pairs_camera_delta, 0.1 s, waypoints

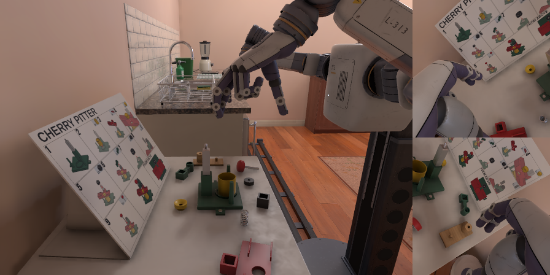R 107 -142 914, 1 94 33, -82 20 -53, 62, tips 15 8 125, 24 85 126, 6 86 125, -10 40 66, -21 39 59. L 85 -53 491, 3 94 34, 100 0 -8, 96, tips 15 12 123, 24 -105 124, 6 -106 125, -10 -40 67, -21 -39 59. Camera 402, -1 -94 -33

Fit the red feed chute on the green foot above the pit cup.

R: position x=+0 y=+0 z=+1 rotation rx=-0.1 ry=-0.3 rz=+0.2 grip=+1 thumb thumb_x=+0 thumb_y=+0 thumb_z=+0 index index_x=+0 index_y=+1 index_z=+0 middle middle_x=+0 middle_y=+0 middle_z=+0 ring ring_x=+0 ring_y=+0 ring_z=-1 little little_x=-1 little_y=+0 little_z=+0 | L: position x=-10 y=+21 z=+3 rotation rx=+0.4 ry=+2.6 rz=+0.4 thumb thumb_x=+0 thumb_y=+0 thumb_z=+0 index index_x=-1 index_y=+0 index_z=+0 middle middle_x=+0 middle_y=+0 middle_z=+0 ring ring_x=+0 ring_y=+0 ring_z=-1 little little_x=+0 little_y=+0 little_z=+0
